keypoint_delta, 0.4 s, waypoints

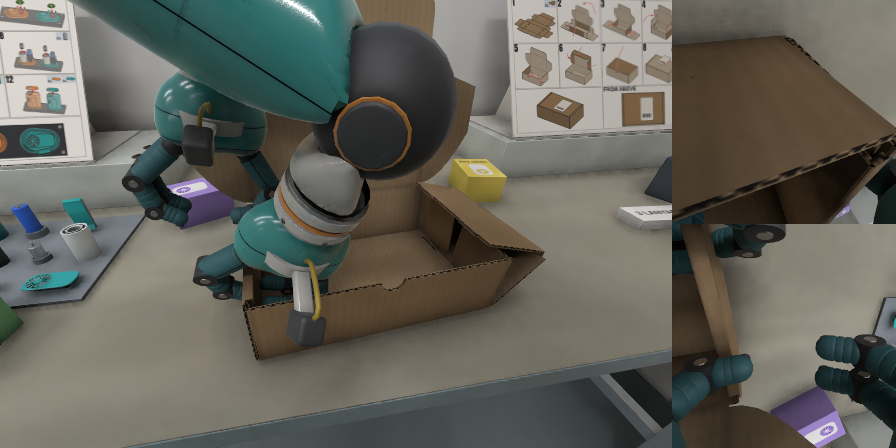R -138 168 267, -27 96 3, -93 -25 -25, 40, tips 0 -29 129, 12 28 130, -12 28 130. L -83 231 213, -45 86 25, -89 -39 -24, 8, tips 0 17 129, 12 -9 126, -12 -6 126. Base. Head 0 33. Camera 253, 0 54 84, 100 0 0

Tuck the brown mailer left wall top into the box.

R503518503496501498486494494t500493506i500500500m500500500 L486505496532514508520504505t500482489i500510497m500508497 B500500500
